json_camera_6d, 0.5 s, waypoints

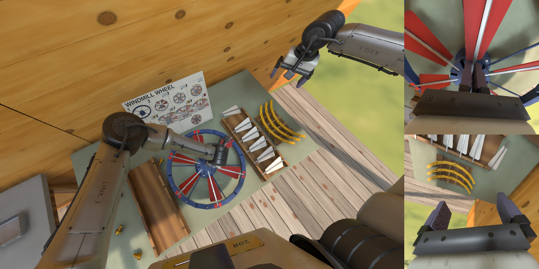R 330 -222 545, 0 36 93, -88 -44 17, 94. L 51 122 706, -7 23 97, 72 69 -11, 6. Base. Head -15 69. Camera 801, 0 -36 -93
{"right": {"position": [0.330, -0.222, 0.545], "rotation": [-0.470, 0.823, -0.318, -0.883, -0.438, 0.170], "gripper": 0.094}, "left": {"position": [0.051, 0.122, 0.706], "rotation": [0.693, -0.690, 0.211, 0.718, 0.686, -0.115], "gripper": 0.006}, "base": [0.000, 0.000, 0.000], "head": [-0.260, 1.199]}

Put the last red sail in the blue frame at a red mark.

{"right": {"position": [0.329, -0.223, 0.544], "rotation": [-0.470, 0.823, -0.318, -0.883, -0.438, 0.169], "gripper": 0.094}, "left": {"position": [0.049, 0.129, 0.719], "rotation": [0.690, -0.692, 0.209, 0.720, 0.687, -0.103], "gripper": 0.000}, "base": [0.000, 0.000, 0.000], "head": [-0.260, 1.198]}
